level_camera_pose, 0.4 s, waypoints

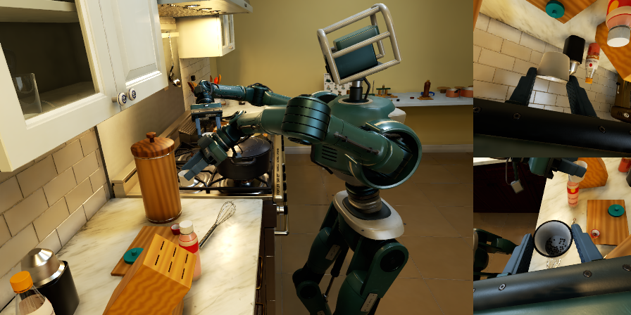R -114 330 1047, 12 57 -81, -99 -1 -15, 57. L -163 373 830, -79 58 -22, 27 1 -96, 46. Base. Camera 1565, -2 38 93, 100 6 0
R472583512512557419401499485057 L459593457421558478527501404046 B500500500

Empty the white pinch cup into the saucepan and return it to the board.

R472583512512557419401499485052 L459593457421558478528501404041
